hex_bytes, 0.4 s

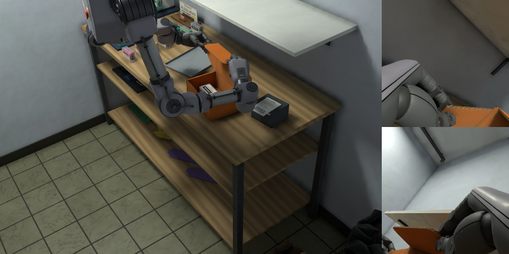R 100 955 1589, -17 27 95, -2 -96 27, 0, tips 16 41 124, 21 54 127, 5 52 125, -11 50 122, -28 49 109. L 20 1011 1840, 65 26 -72, -74 0 -67, 0, tips 15 -39 123, 21 -51 125, 5 -51 125, -11 -52 121, -28 -48 109. Base. Camera 1205, -4 63 78, 100 6 0

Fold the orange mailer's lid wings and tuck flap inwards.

7F675A83D70B6DF4E1FF2800800800800800800800800800800800800800800800800800800800800800FFF8008008008008008008008008008017ED808800800800800800800
